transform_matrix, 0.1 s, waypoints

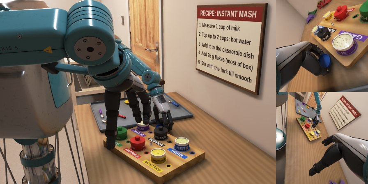R 375 -451 303, 0 0 -100, 50 87 0, 96, tips 15 -12 123, 23 106 124, 6 106 125. L 502 139 24, 0 0 -100, -46 89 0, 49, tips 16 -16 124, 24 -81 125, 6 -80 125. Base. Camera 394 -923 530, 1 95 -31, 100 -2 -5
right matrix: -0.866 0.500 0.003 0.375 0.500 0.866 -0.002 -0.451 -0.003 0.000 -1.000 0.303; gripper: 0.096; thumb: 0.015 -0.012 0.123; index: 0.023 0.106 0.124; middle: 0.006 0.106 0.125
left matrix: -0.887 -0.461 0.003 0.502 -0.461 0.887 -0.004 0.139 -0.001 -0.005 -1.000 0.024; gripper: 0.049; thumb: 0.016 -0.016 0.124; index: 0.024 -0.081 0.125; middle: 0.006 -0.080 0.125
base: 0.000 0.000 0.000

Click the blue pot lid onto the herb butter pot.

right matrix: -0.863 0.506 0.005 0.376 0.506 0.863 -0.002 -0.451 -0.005 0.001 -1.000 0.303
left matrix: -0.887 -0.461 0.000 0.502 -0.461 0.887 0.004 0.140 -0.002 0.004 -1.000 0.024; gripper: 0.035; thumb: 0.016 -0.028 0.122; index: 0.023 -0.075 0.125; middle: 0.006 -0.071 0.123
